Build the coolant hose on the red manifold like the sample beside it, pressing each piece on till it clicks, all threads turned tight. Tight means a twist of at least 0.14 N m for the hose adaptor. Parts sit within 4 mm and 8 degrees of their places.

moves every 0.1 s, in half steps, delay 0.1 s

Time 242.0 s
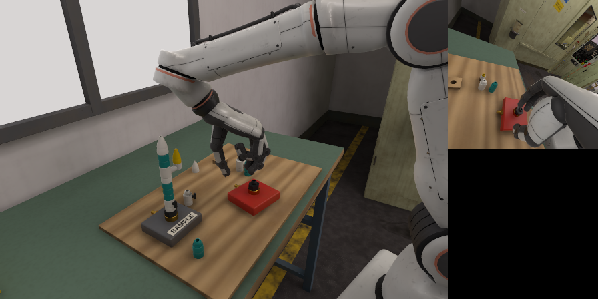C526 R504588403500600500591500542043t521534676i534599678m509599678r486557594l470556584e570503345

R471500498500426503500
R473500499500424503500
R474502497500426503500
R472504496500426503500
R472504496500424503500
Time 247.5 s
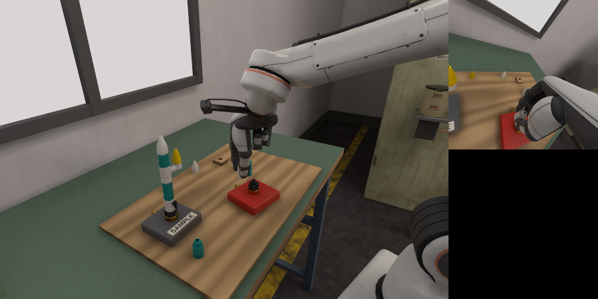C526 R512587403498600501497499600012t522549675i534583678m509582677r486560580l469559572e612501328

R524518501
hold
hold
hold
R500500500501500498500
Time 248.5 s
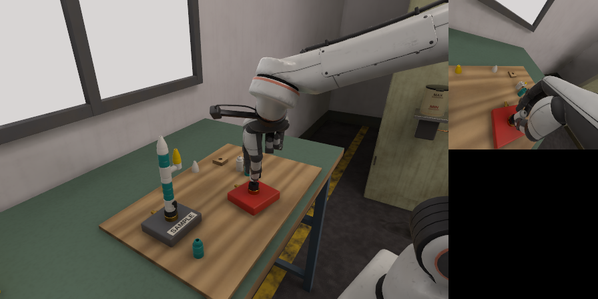C526 R516592403499600502499498600012t522549675i534583678m509582677r486560580l469559572e612502327

R502520501
R502524501
R502528501
R502532501
R502534501
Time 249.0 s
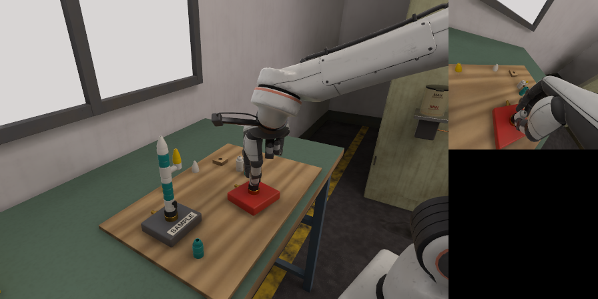C526 R516595403498600503499497600012t521548675i534582678m509582677r486560580l469559572e612501328

R502538501
R502538501
hold
R503524500
R503512500
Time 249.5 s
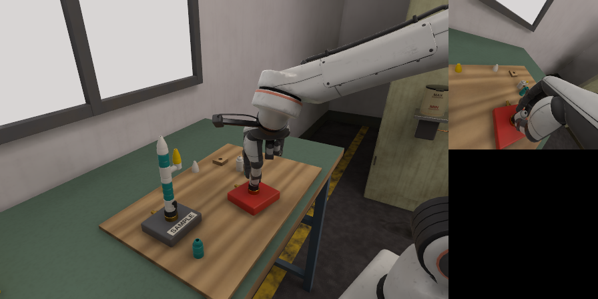C526 R516595404498600503499497600012t521548675i534581677m508581677r486560580l469559572e612501328

R502504501
R502500501
R502498501
hold
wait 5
R502500501t502519494i498491497m500491496
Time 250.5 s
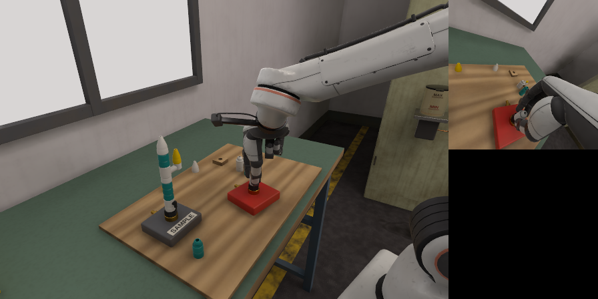C526 R516595404499600502499498600015t521546676i534582678m509582677r486560580l469559572e612501328

R502502501t499500500i500499500m500499500
Rt500499500i500501500m500501500
R502502501t500499500i500502500m500502500
Rt500499500i500502500m500502500
Rt500498500i500503500m500503500
Rt500493500i500509500m500510500r500499502l501498504
Rt500492500r500497509
Rt500496500l501497508
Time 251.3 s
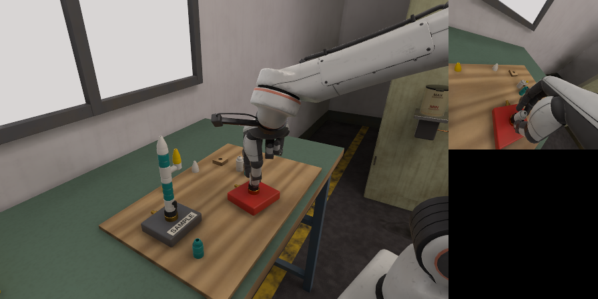C526 R516595404499600502499498600028t521540676i534590678m509590677r486560581l469558574e612501328

R502492501i500503500m500503501r500499504l500499505
R502474501500502500500t500497501i500506500m500505501r500500503l500499503
R499456507500510500500r500500503l501500502
R499440527500528500500l501500502
R498440552498546499500t500499500r500500503l501500502
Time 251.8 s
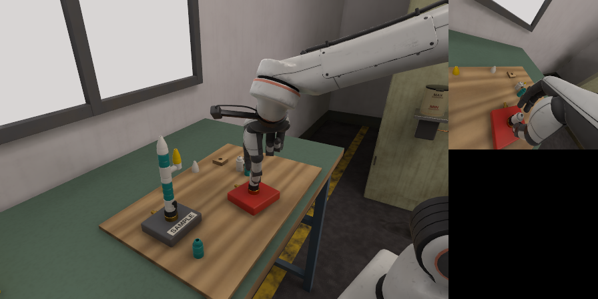C526 R516588405499600502506498600041t521535677i534598678m509598678r486557590l469556581e610501328

R496466576497562498500m500501500r500500503l500500503
R496492596498572499500
R496514599498572499500
R498526593498566499500l501499501
R500540578501552498500
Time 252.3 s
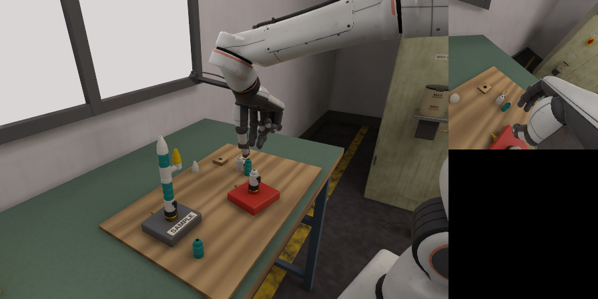C526 R515583427499600500562501579043t521535677i534599678m509599678r486557594l469556584e581501345

R501548557501536498500
R502546530
R503536510502504501500
R503518500
hold
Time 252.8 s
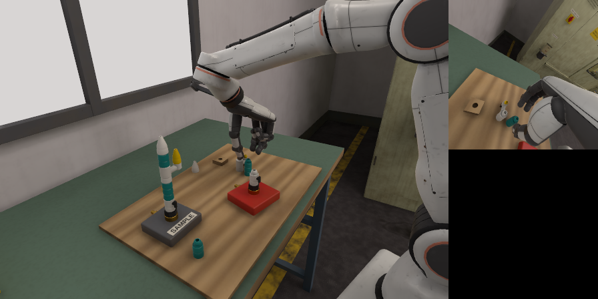C526 R515594438500600499578501563043t521535677i534599678m509599678r486557594l470555585e572504353

hold
hold
hold
R501514498
R501530496500500497500
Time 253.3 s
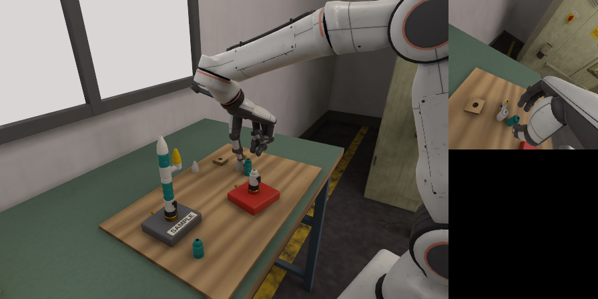C526 R515595438499600500578500563043t521535677i534599678m509599678r486557594l470555585e572504353

R501544496
R501546498t500503500i500497500m500497500
R503538500t500509500i500492500m500491500
R501524498t500512500i500488500m500487500
Rt500512500i499488500m500487500
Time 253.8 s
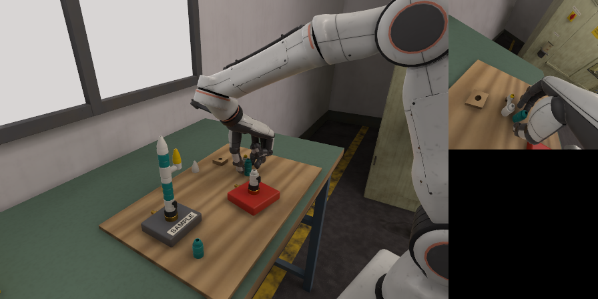C526 R515606437501600500578499563027t521542677i534591678m509591678r486557594l470555585e569506355

R501502498t500501500i499498500m500499500
Rt501510497i499495498m500495497r500500498l500501498
Rt502524491i498489496m500489494r500500496l501500496
Rt504537485i497481493m499481491r500500496l501501496
Rt504536485i497481493m499482492r500500496l501501496
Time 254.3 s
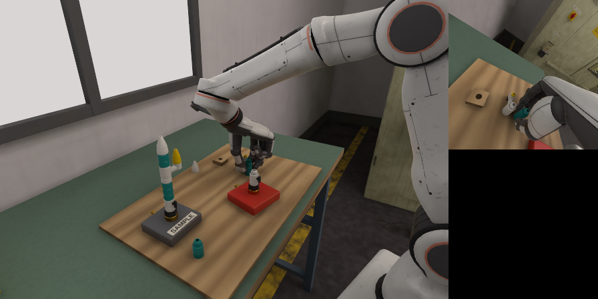C526 R515607437501600500578500563013t522550675i533586677m509584677r486557590l470556581e569506355

Ri497481493r500500496l501501496
Rr500501496
Rr500501496l500501497
Rr500501496l500501497
hold
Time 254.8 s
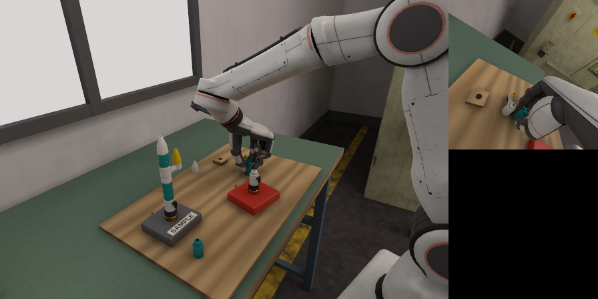C526 R515607437501600500578500563012t522551675i534585677m509584677r486558584l470558576e569506355

R503498500t504534486r500501496l500501497
R503496500
R503478500502498501500
R501458498502492501500r499502498l500501499
R503440487499474502500
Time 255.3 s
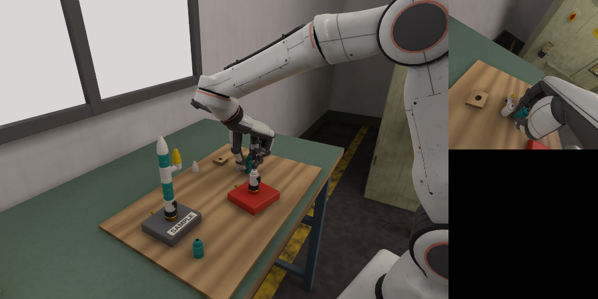C526 R515602437500600500576499565012t522551675i534585677m509584677r486559580l469559573e571505353

R504430475499456502500
R504432460500440500500
R504442447500430500500
R506454441500430500500
R507458437499428502500
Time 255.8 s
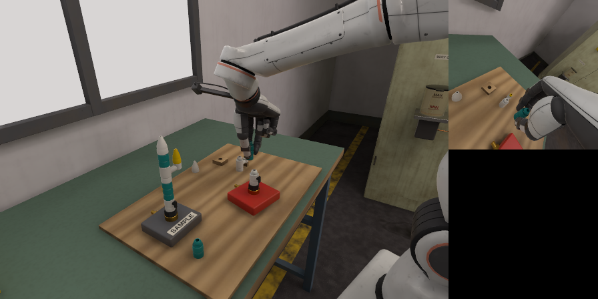C526 R515586425501600500529500596012t522551675i534585677m509584677r486560579l469560572e594499336

R506466434499430502500
R506470431499436502500
R504476430499446502500
R503484434498458503500
R503500451498478503500
